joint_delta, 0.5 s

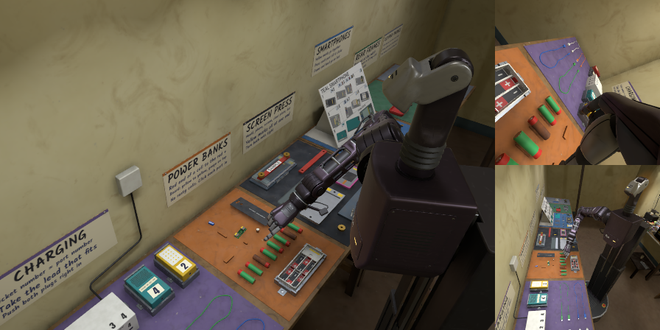R joints -40 67 -12 115 40 -8 -25, 292 -278 952, 35 -10 -93, 55 82 12, 60, tips 13 -11 103, 13 88 104, 5 37 62, -9 33 56, -18 32 50. Torso joints 882. Base. Camera 276 568 1885, 10 -78 -62, -99 -15 2

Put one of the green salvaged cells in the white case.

R391499584499589462466499t500500500i501501500m500499501r500500500l500500500 B500500500
